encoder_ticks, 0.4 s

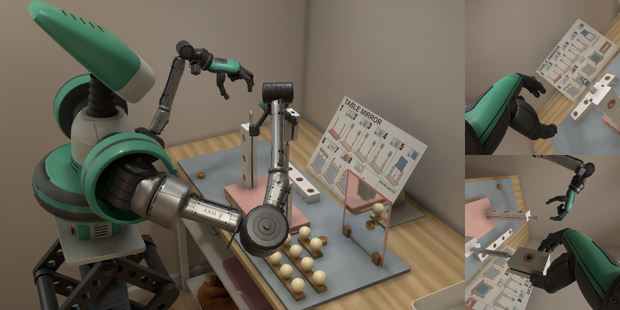R joints 69 38 -38 113 80 -71 -56, 514 -37 398, 69 18 -70, -21 98 4, 43, tips 16 17 124, 24 76 125, 7 74 125, -10 43 56, -22 41 51. L joints 38 20 14 120 36 -100 -16, 526 302 345, 35 1 -94, -89 33 -32, 64, tips 15 -7 124, 24 -86 125, 6 -87 125, -10 -40 66, -22 -39 59. Torso joints 265. Base. Camera -148 -1183 1026, 35 80 -49, 91 -41 -2
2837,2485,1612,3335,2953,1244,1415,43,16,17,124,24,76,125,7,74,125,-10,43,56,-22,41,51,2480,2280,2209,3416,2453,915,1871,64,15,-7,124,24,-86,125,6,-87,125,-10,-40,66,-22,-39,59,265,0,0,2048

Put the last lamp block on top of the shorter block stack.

2836,2474,1593,3347,2933,1249,1389,28,18,47,116,22,61,122,6,60,121,-10,43,56,-21,41,52,2479,2280,2210,3415,2455,915,1870,64,15,-7,124,24,-86,125,6,-87,125,-10,-40,66,-21,-39,59,265,0,0,2048
